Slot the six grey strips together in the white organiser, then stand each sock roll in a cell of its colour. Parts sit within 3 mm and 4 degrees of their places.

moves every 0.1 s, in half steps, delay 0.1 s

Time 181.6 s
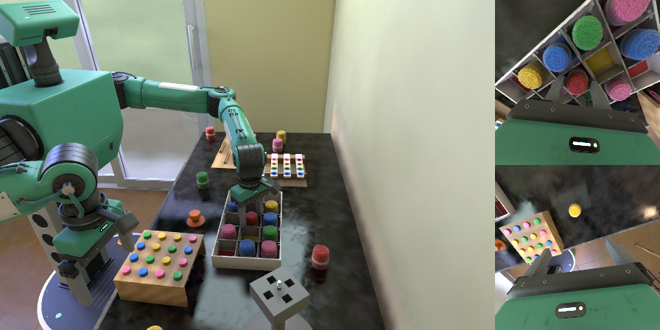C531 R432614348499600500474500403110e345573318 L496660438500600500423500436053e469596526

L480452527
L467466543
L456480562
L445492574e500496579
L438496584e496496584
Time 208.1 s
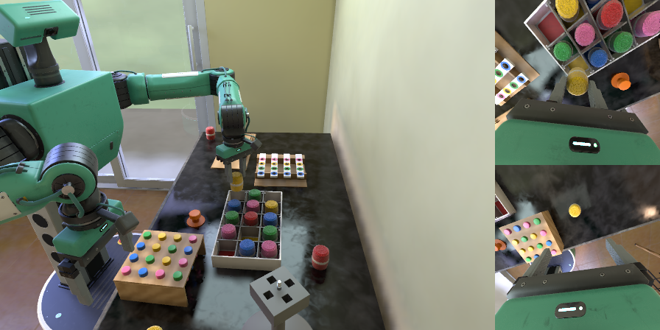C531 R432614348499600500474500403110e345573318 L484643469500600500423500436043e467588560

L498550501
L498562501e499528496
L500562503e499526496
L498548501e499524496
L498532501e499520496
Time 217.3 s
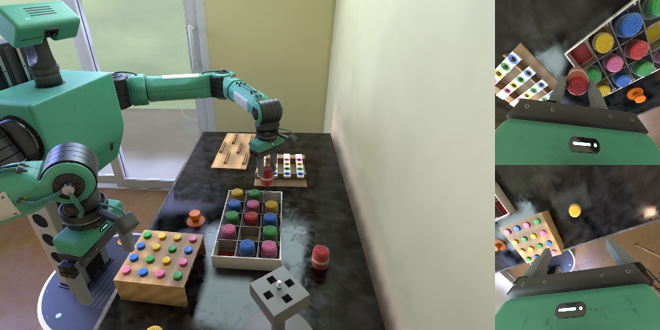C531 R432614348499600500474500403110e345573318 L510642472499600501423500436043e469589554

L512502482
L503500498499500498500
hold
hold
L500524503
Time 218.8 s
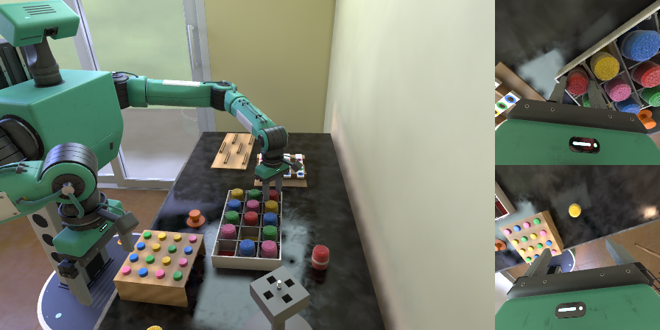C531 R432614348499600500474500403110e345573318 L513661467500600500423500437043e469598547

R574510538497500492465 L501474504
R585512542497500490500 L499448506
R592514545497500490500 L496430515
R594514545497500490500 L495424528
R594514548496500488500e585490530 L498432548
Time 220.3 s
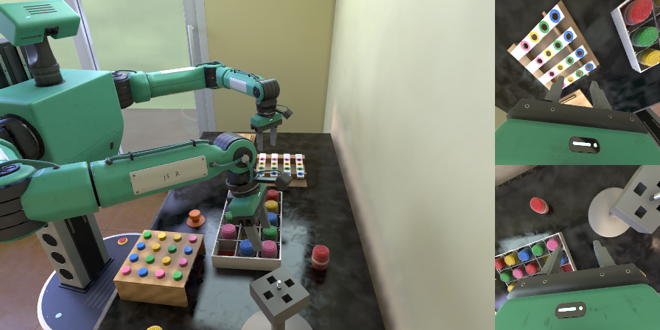C531 R505627384526596493474500403063e406570347 L510638516500600500423500436053e455588590

R595514543496500488500 L495496592
R596512544496500488500 L494498571
R595516543496500488500e565524596 L496498550
R587530538496500488500e557534597 L498498524
R574550531497500490500e547544592
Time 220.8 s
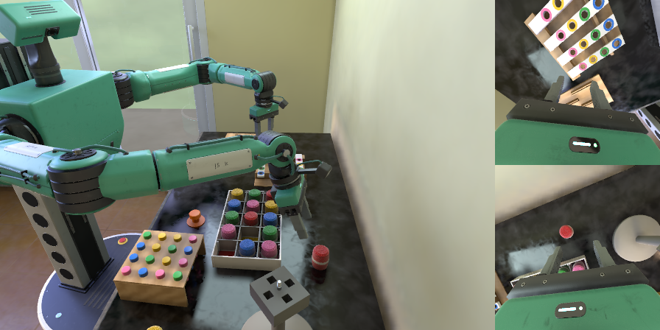C531 R531632397535593490474500403063e424575369 L509638538500600500423500437053e445588604

R547570518
R520580508499500496500
R503568500
R498544497
R496520498
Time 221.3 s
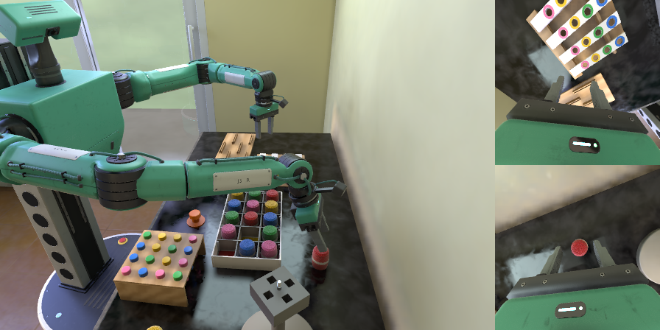C531 R543650402539592490474500403063e431587383 L509638538500600500423500436053e444588604

R496506498
hold
L497498500
hold
R497498500
hold
L496496495
hold
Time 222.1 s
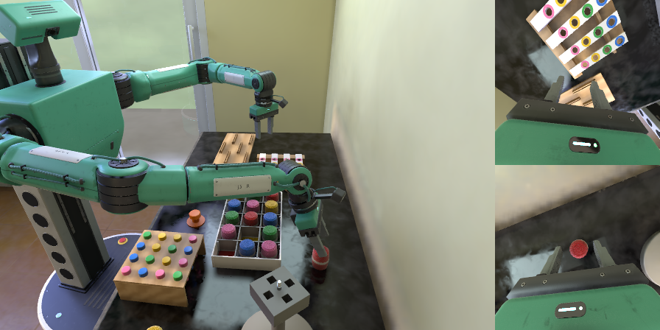C531 R543653402539591489474500403063e431589383 L508638539500600500423500436053e444588604

hold
L497498500
hold
R497506500
R499522498
R500532500
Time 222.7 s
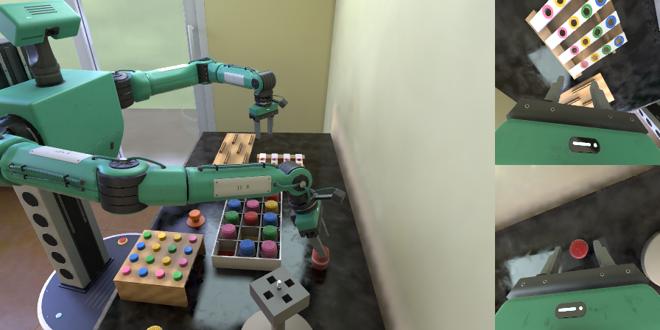C531 R543654402539591489474500403063e431590383 L508638538500600500423500436053e444588604

R500532500
R499520498
hold
hold
R496498498500500500475
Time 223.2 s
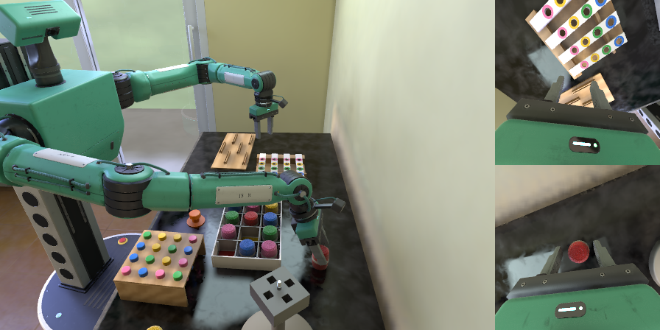C531 R544660402539591490474500403063e432594386 L508638538500600500423500436053e444588604

hold
hold
hold
R497494500
R497472500
R497446500e501474502
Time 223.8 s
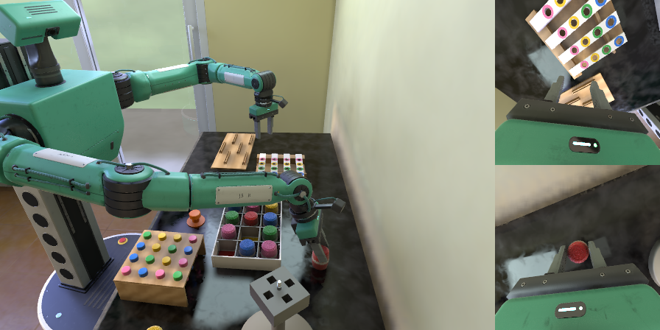C531 R544660402539591489474500403043e432594386 L508638538500600500423500436053e444588604

R494428499e502458499
R490420500
R474426502500506500500
R452440505500512500500
R424464508500520500500
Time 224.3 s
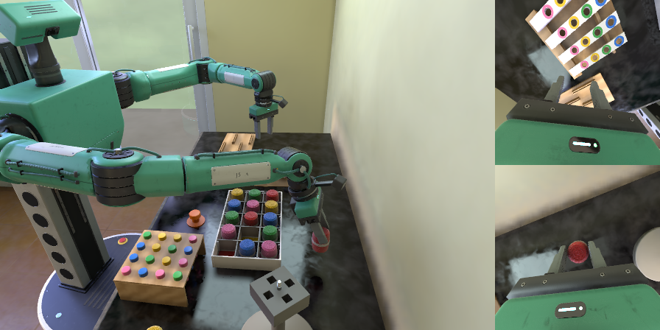C531 R541642402539591488472500404043e430582381 L508638538500600500423500436053e444587604

R403484509501526502500
R395496509501528502500e466472443
R394500510501530502500e469472453
R395502512501530502500e472478461
R395504512501530502500e473482466
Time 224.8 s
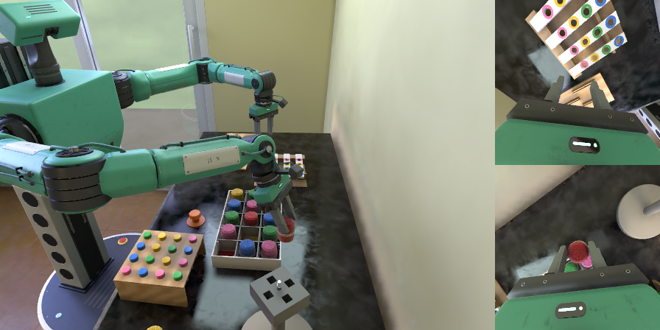C531 R517638405536591480451500413043e420572363 L508638538500600500423500436053e444587604

R395506512501530502500e477488472
R397510511501530502500e480494475
R401514510500526500500e482498478
R410516508500520500500e484500482
R431514508501516502500e489500488
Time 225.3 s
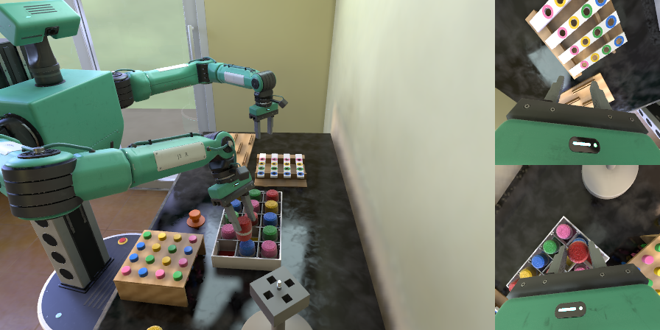C531 R489640407530591471430500429043e413568354 L508638538500600500423500436053e444587604

R452512505501512502500
R474508502
hold
hold
hold
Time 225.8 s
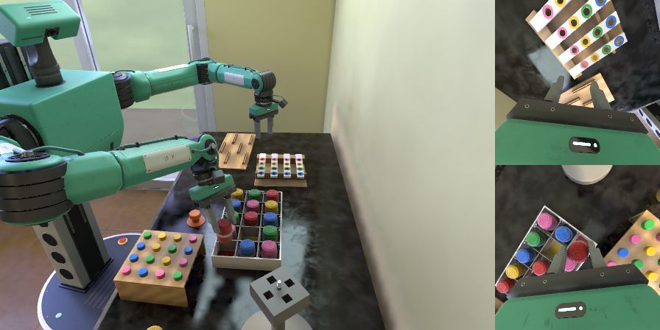C531 R478642408526591469424500435043e411568352 L508638538500600500423500436053e444588604

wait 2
R497496500
hold
R496498498500502500500
hold
R499498498500500500500
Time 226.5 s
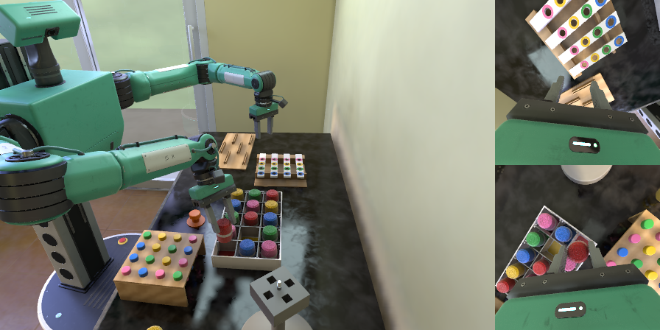C531 R478642408526591469423500436043e411568352 L508638538500600500423500436053e444588604

R499502498
R496522495
R496544491
R499558491
R498562494
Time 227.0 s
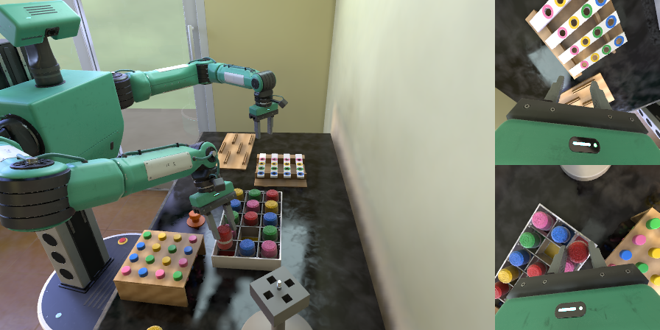C531 R478649407526591469423500436043e411571351 L508638538500600500423500436053e444588604

R497550500e510522507
R497534500e507512507
R497514500e505512504
Re503510500
hold
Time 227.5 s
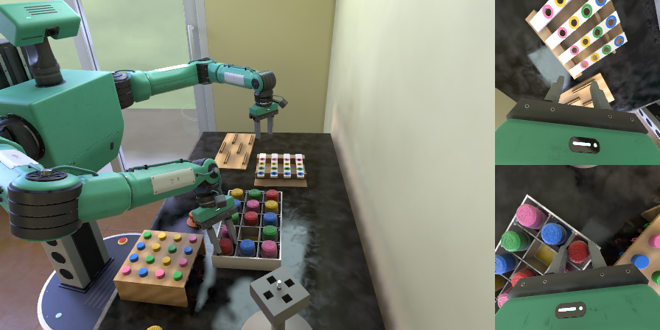C531 R478659407526591469423500436043e413577352 L508637538500600500423500436053e444588604

hold
R499498498500500500510
hold
hold
hold
R497492500
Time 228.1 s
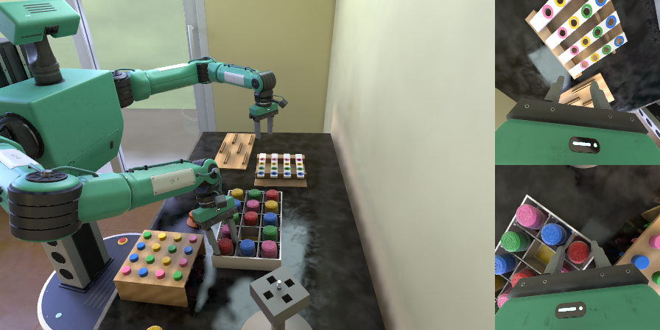C531 R478659407526591469423500436053e413577352 L508638538500600500423500436053e444587604

R497470500
R496444498
R491428487e481462487
R483426470501500502510e467458475
R469452443507500507500e445478451
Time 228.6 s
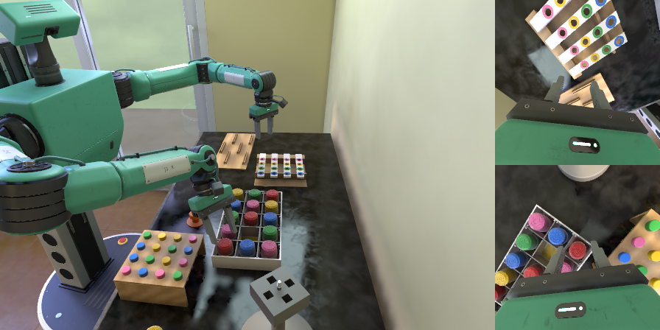C531 R477647405526591469424500436053e410572350 L508638538500600500423500436053e444587604

R454478420514500512500
R446494405517500513500 L498498497500500500500
R445498404515500511500
R444500405514500512500e413512444
R445500407514500512500e413510452 L498498501
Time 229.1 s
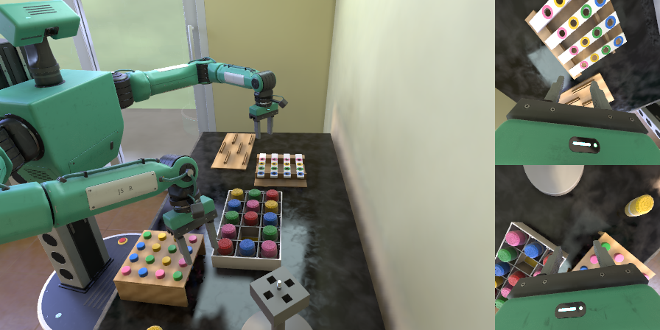C531 R465642382516597481424500435063e389571333 L508638538500600500423500436053e444588604

R446500405514502512500e415516458
R446500405514502512500e418516465
R445500404514500512500e420514471
R448504407513500511500e426516477
R453524421511500509500
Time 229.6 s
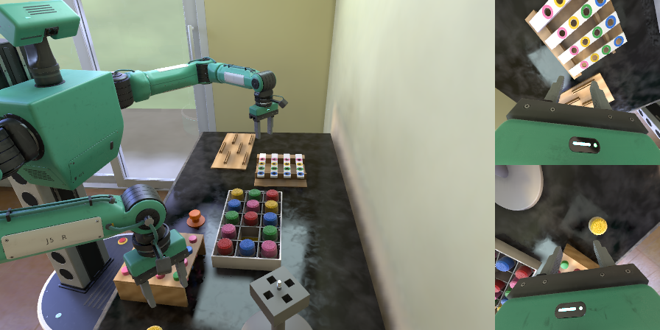C531 R450642356505600494424500436063e365575321 L508638538500600500423500436053e444588604

R462542436509500509500
R477548462
R492542486501500502500
R499524498
hold
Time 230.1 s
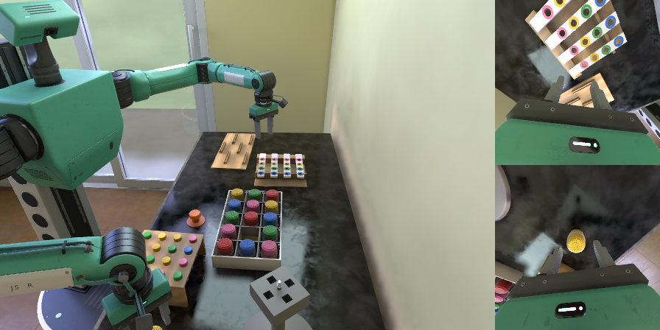C531 R444653344500600500424500436063e355580318 L508638538500600500423500436053e444587604

hold
hold
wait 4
R498514504
R499528506
R501532504
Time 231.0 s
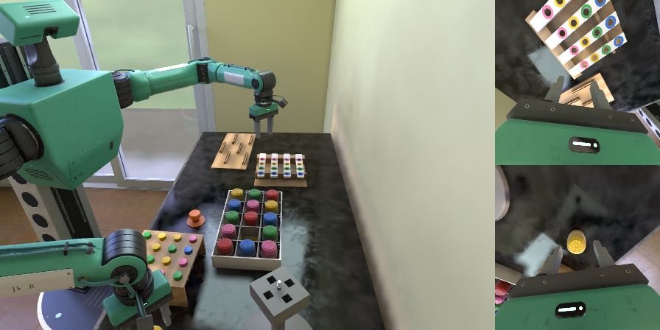C531 R444655344500600500424500436063e356581319 L508637538500600500423500436053e444587604

R500528503
R498516501
hold
R498498501
R498498501500500500475
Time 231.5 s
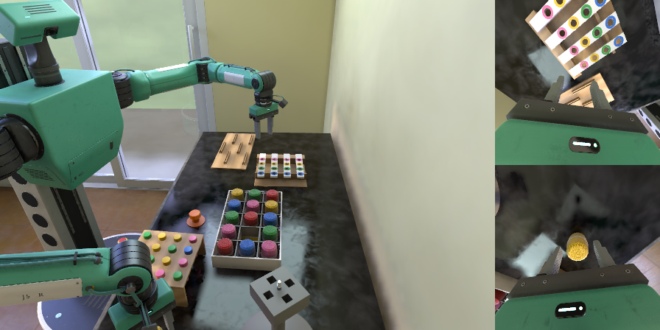C531 R444661345500600500424500436063e357583319 L508638538500600500423500436053e444587604

hold
hold
hold
R498494501
R498470501e504486502
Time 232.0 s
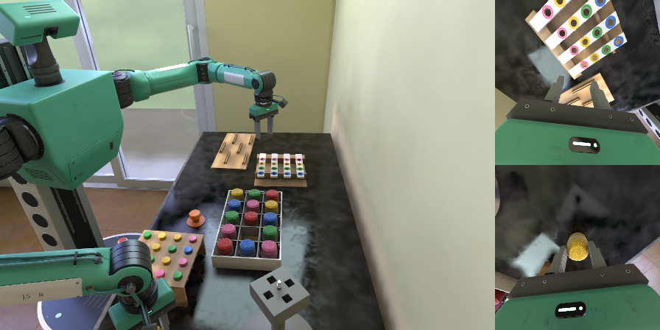C531 R444661345500600500424500436043e357583319 L508638538500600500423500436053e444587604

R498444501e498476501
R498422501
R498414501
R502412506
R509416516
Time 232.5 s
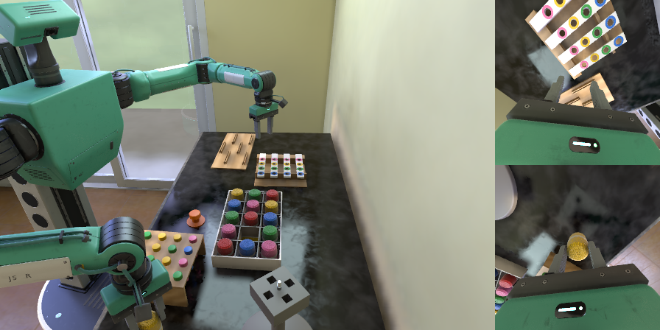C531 R444645345500600500424500436043e355578319 L508637538500600500423500436053e444588604

R525434541
R541456564e562474517
R551478581e580470526
R556492588
R558498591
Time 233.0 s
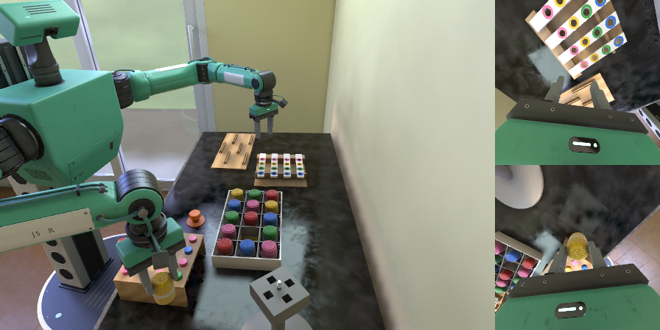C531 R451631355500600500424500436043e366571322 L508637538500600500423500436053e444588604

R558500594
R558498594e587486546
R558498591
R558496591
R557498589
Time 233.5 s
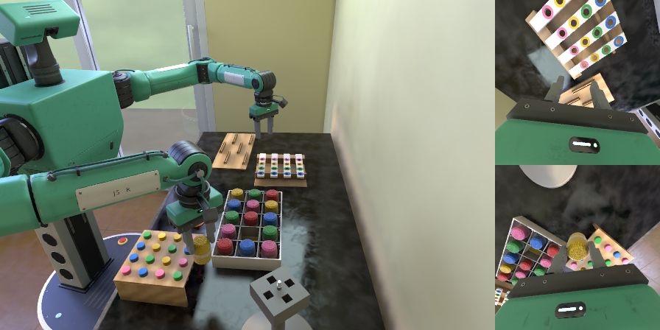C531 R469631383499600500424499436043e390567334 L508638538500600500423500436053e444587604

R558498591e580496566
R558498591e576496571
R558498591e575500577
R554504589e568504577
R545528573
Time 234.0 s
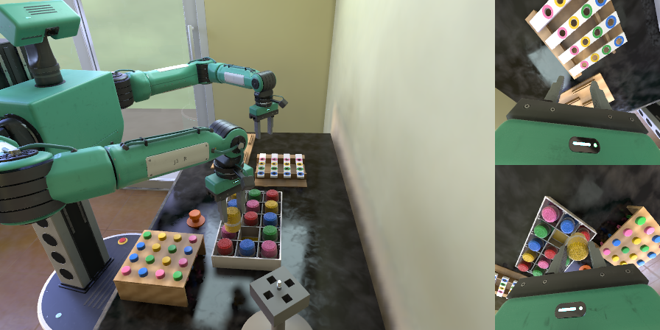C531 R485631409499600500424499436043e411566353 L508638538500600500423500436053e444588604

R534550554
R519554530
R504542509
R497524500
hold
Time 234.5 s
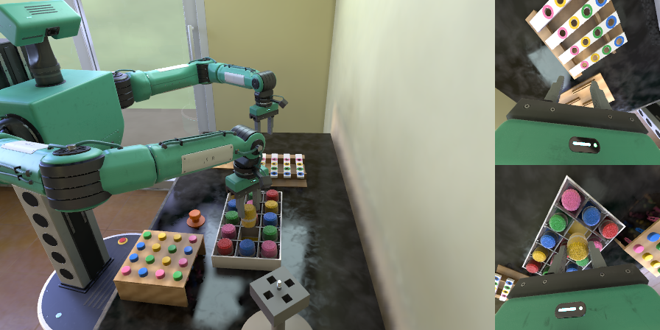C531 R493642422500600500424499436043e421573364 L508638538500600500423500436053e444588604

hold
hold
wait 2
R498498497
hold
R498498497
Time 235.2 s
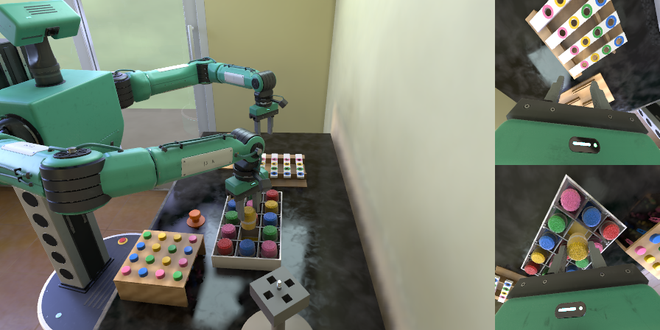C531 R493643422500600500424500436043e421573364 L508638538500600500423500436053e444588604

hold
hold
R497524500
R497550500
R499562498e507528507
R497562500
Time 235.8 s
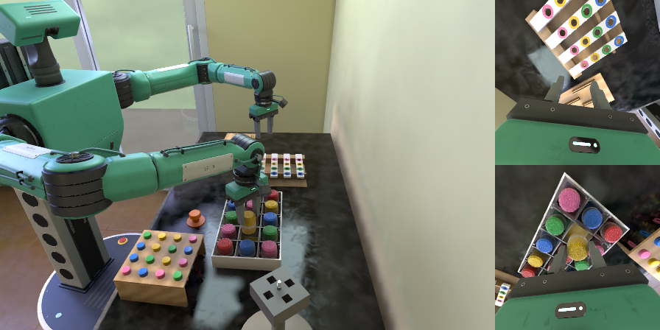C531 R493648422500600500424500436043e421576364 L508638538500600500423500436053e444588604

R497546500
R496532498
R499514498
hold
R497498500
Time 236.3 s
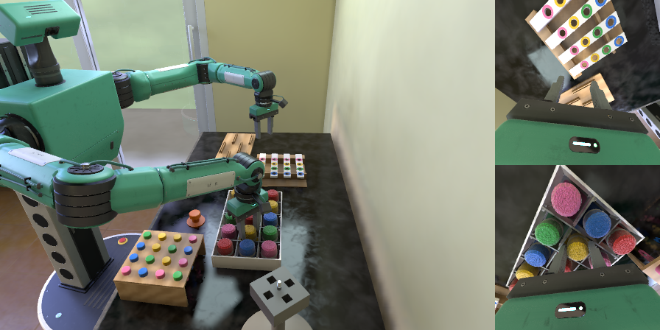C531 R493660422500600500424500436043e422582365 L508638538500600500423500436053e444587604

hold
R497498500500500500510
hold
hold
hold
R499494498
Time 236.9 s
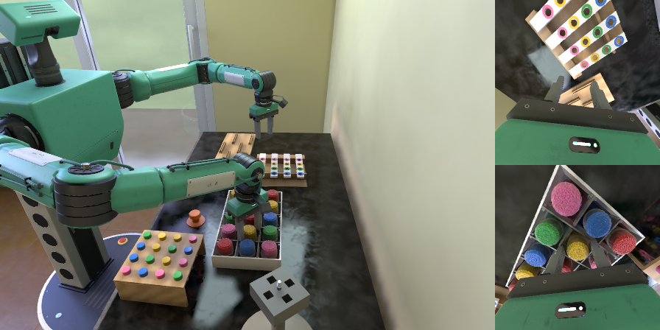C531 R493660422500600500424500436053e422582365 L508638538500600500423500436053e444587604

R499474498
R497450500
R495436504
R494432509e499464506
R494432519
